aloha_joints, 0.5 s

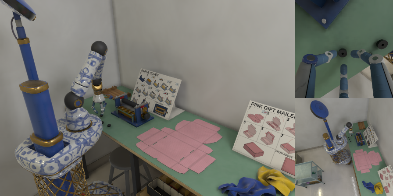R joints 20 36 46 132 -51 33 -113, 374 116 43, -1 0 -100, -100 2 1, 37, tips 0 -27 146, 23 14 146, -23 13 147. Torso joints 519. Base. Camera -823 -1084 915, 76 49 -43, 52 -85 -6
[0.344, 0.631, 0.795, 2.296, -0.884, 0.568, -1.976, 0.26, 0.000, -0.027, 0.146, 0.023, 0.014, 0.146, -0.023, 0.013, 0.147, 0.519, 0.000, 0.000, 0.000]

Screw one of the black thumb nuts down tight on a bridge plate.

[0.275, 0.680, 0.712, 2.284, -0.971, 0.521, -1.912, 0.27, 0.000, -0.027, 0.147, 0.023, 0.014, 0.146, -0.023, 0.013, 0.147, 0.518, 0.000, 0.000, 0.000]
